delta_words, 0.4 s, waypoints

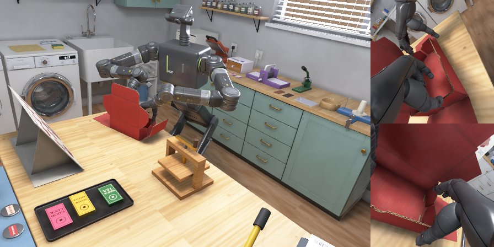R -277 669 1395, -5 100 -6, -66 -8 -75, 96, tips 15 -12 123, 21 106 124, 4 107 125, -12 107 122, -28 103 103. L -137 663 1298, -9 100 -2, 83 6 -56, 27, tips 16 -18 125, 15 -77 125, 6 -44 74, -10 -40 66, -21 -39 59. Base. Camera 1522, 4 46 89, 100 -10 0

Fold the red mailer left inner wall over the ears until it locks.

R right 1 down 16 away 1 tipnear 5 tipleft 5t500500500i500500500m500496501r500499499l500501499 L down 2 tipaway 0 open 3t500503500i500500500m500500499r500500500l500500500 B500500500
